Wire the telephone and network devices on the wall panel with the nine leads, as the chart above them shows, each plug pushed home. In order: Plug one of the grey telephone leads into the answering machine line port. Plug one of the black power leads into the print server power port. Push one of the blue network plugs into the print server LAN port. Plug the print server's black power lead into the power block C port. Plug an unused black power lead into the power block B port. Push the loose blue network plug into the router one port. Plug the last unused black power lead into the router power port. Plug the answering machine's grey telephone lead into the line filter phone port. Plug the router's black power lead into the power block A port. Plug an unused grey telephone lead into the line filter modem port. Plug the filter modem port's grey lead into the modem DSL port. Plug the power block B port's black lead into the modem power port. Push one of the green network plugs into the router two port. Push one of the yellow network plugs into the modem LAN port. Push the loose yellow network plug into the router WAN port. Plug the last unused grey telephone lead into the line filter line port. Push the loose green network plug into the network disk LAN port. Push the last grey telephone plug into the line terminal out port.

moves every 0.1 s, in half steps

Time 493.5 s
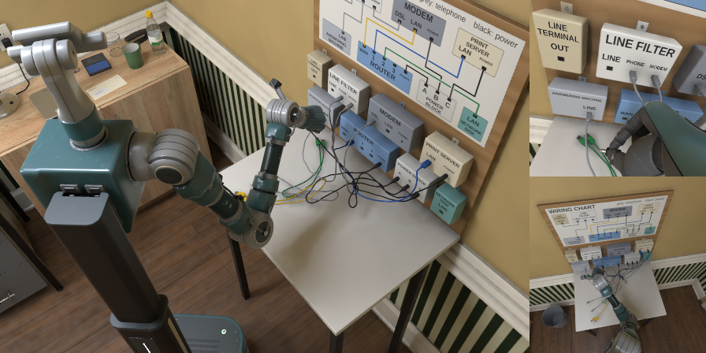C550 R514764525489592538594497534000t515542623i516553625m506546563r490543556l478541551e470768435

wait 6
Rt502514494i504479490
hold
hold
hold
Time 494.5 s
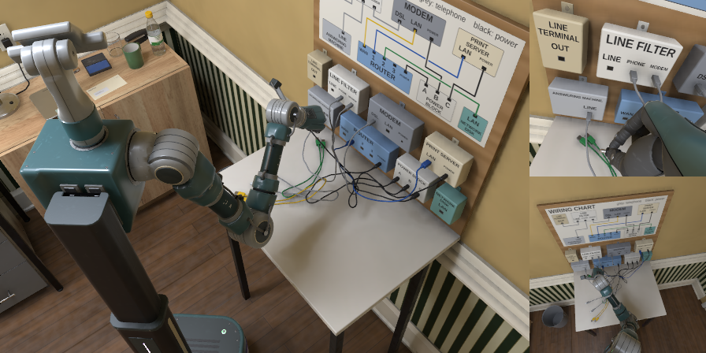C550 R514764525489592538594497534000t515542623i517553625m506546563r490543556l478541551e470768435

hold
hold
hold
hold
hold
hold
Rt501513495
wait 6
R479512492502496501500
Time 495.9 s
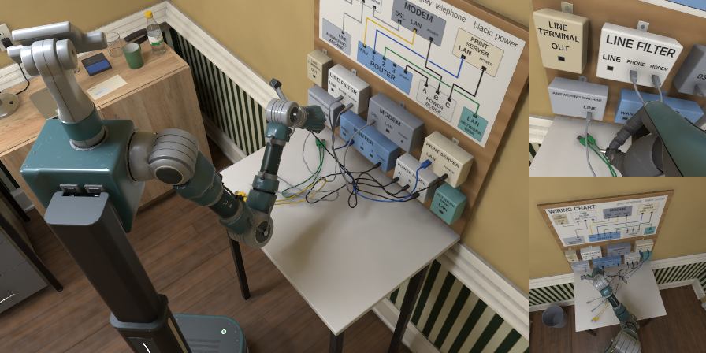C550 R514764525489592538594497534000t515541623i517553625m506546563r490543556l478541551e470768435

R458528485502492501500
R442546477502482501500
R439556475503474504500
R446566479505468504500
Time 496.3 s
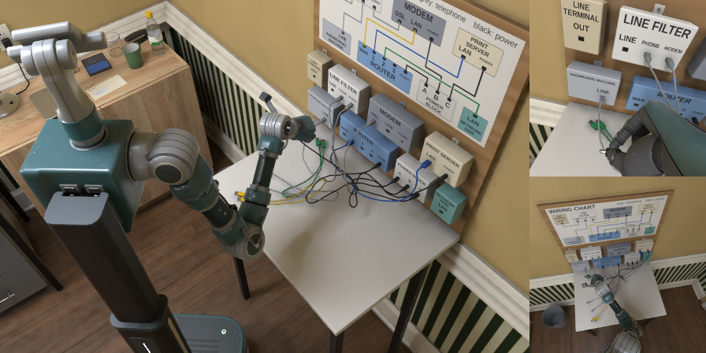C550 R504772521483591538589498545000t515541623i517553625m506546563r490543556l478541551e463771425

R457570484505466504500
R467578486505466504500
R476584489505468504500i504478489
R489590486505472504500
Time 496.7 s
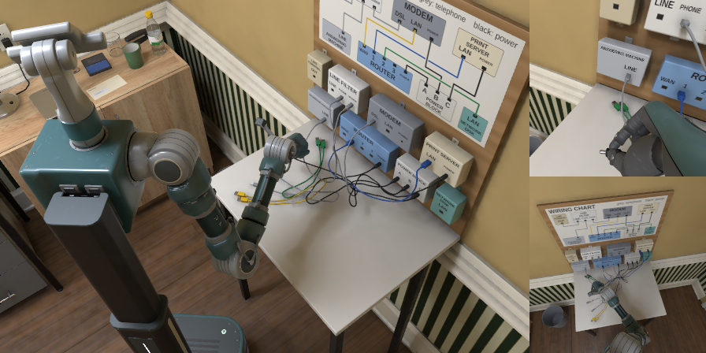C550 R496789518471589535576499565000t515541623i517553625m506546563r490543556l478541551e460770412

R501588483503478504500
R514574480
R522556482
R517542488500500500500
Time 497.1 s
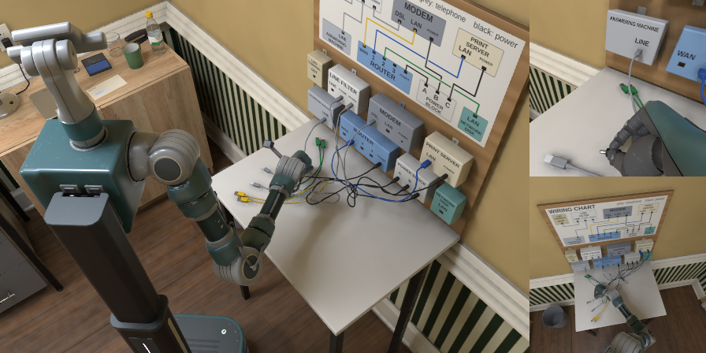C550 R499804515466588533569500572000t515541623i517553625m506546563r490543556l478541551e462768407

R507534494
R501520498
hold
hold
